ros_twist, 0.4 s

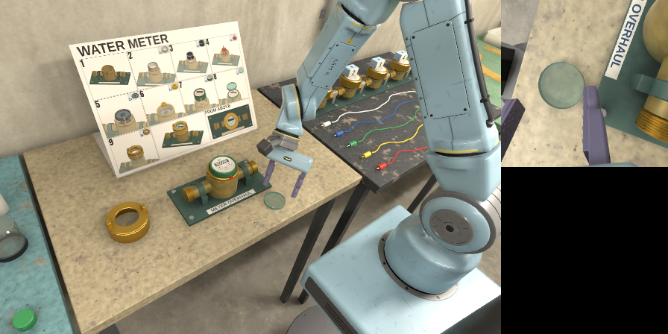R 382 162 43, -26 47 -84, 86 51 1, 60. Camera 27 544 579, 54 -48 -69, -58 -81 11

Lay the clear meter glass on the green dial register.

twist: {linear: {x: -0.002, y: -0.001, z: -0.007}, angular: {x: 0.00, y: 0.00, z: 0.00}}
gripper: {position: 0.060}
